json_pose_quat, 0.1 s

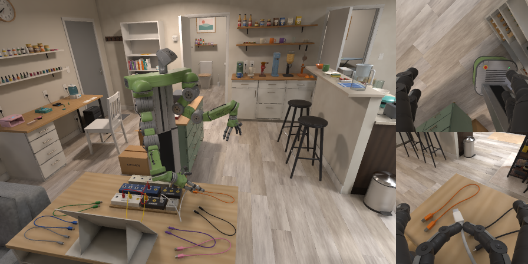R 617 -185 957, 15 80 -59, 98 -21 -4, 126, tips 18 -84 142, 18 82 143, -18 8 146, -18 -8 144. L 363 385 990, 0 0 -100, 0 -100 0, 126, tips 18 74 147, 18 -74 147, -18 -74 147, -18 74 147. Base. Camera 1457 -771 1775, -73 54 -43, 61 79 -4
{"right": {"position": [0.617, -0.185, 0.957], "rotation": [0.300, -0.697, -0.554, -0.342], "gripper": 0.126, "thumb": [0.018, -0.084, 0.142], "index": [0.018, 0.082, 0.143], "middle": [-0.018, 0.008, 0.146], "ring": [-0.018, -0.008, 0.144]}, "left": {"position": [0.363, 0.385, 0.990], "rotation": [0.000, -1.000, 0.000, 0.001], "gripper": 0.126, "thumb": [0.018, 0.074, 0.147], "index": [0.018, -0.074, 0.147], "middle": [-0.018, -0.074, 0.147], "ring": [-0.018, 0.074, 0.147]}, "base": [0.000, 0.000, 0.000]}

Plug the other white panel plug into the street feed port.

{"right": {"position": [0.611, -0.201, 0.986], "rotation": [0.237, -0.762, -0.556, -0.235], "index": [0.018, 0.082, 0.142], "middle": [-0.018, -0.001, 0.142], "ring": [-0.020, 0.003, 0.139]}}
